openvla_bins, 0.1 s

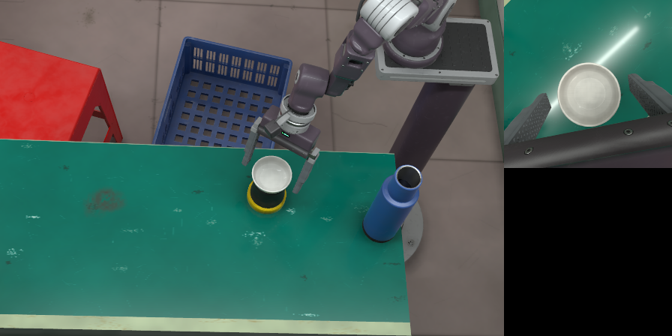R 43 9 1724, -26 68 69, -87 -48 15, 110. Camera 1658, 9 -44 -89

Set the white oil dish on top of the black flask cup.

129 123 118 128 128 128 255
